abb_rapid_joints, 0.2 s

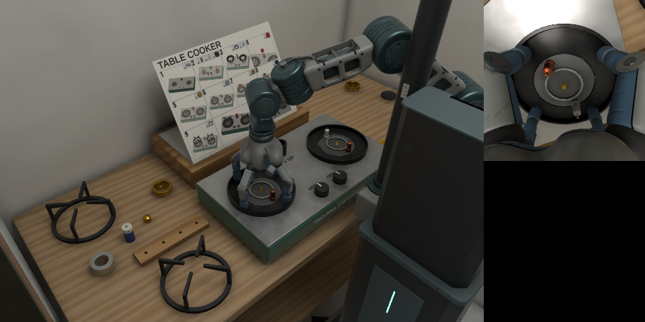R joints -58 -91 45 73 0 63 44, -266 388 97, 0 0 -100, -26 97 0, 133, tips 0 -76 158, 76 0 158, 0 76 157, -76 0 158. Torso joints 585. Base. Camera -794 -192 832, 48 60 -64, 77 -64 -2
MoveAbsJ [-58.4,-90.7,44.6,72.6,-0.2,62.8,44.2], vmax, fine, tool0;
g_MoveTo 132.9;
Set_thumb [0.0,-76.4,157.9];
Set_index [76.0,0.0,157.7];
Set_middle [0.0,75.5,157.5];
Set_ring [-75.8,0.0,157.7];
Set_torso [584.9];
Set_base [0.0,0.0,0.0];

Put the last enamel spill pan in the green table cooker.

MoveAbsJ [-58.5,-90.6,44.3,72.5,-0.2,63.2,44.1], vmax, fine, tool0;
g_MoveTo 114.4;
Set_thumb [0.0,-65.4,157.9];
Set_index [65.0,0.0,157.7];
Set_middle [0.0,63.5,157.5];
Set_ring [-64.8,0.0,157.7];
